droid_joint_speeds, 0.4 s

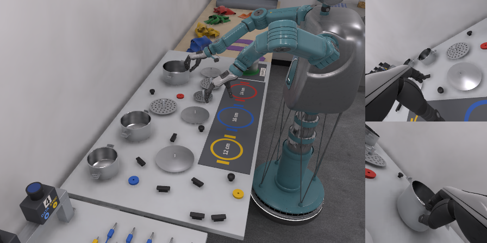R joints 82 24 -110 63 15 -23 88, 693 -141 912, 36 10 -93, 90 24 37, 0, tips 15 39 124, 22 51 126, 5 54 125. L joints -42 134 28 130 54 -63 120, 443 297 1025, 1 0 -100, -87 -50 0, 96, tips 15 12 123, 21 -106 124, 4 -106 125. Torso joints 361. Base. Camera 281 1508 1796, 21 -77 -60, -96 -26 0

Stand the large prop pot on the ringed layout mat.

[0.17, 0.14, -0.11, 0.28, 0.06, -0.06, 0.03, 1.00, 0.002, 0.009, -0.005, 0.000, -0.007, -0.003, -0.001, -0.002, -0.001, 0.00, 0.00, 0.00, 0.01, 0.00, 0.00, 0.00, 0.00, 0.000, 0.000, 0.000, 0.000, 0.000, 0.000, 0.000, 0.000, 0.000, 0.000, 0.000, 0.000, 0.000]
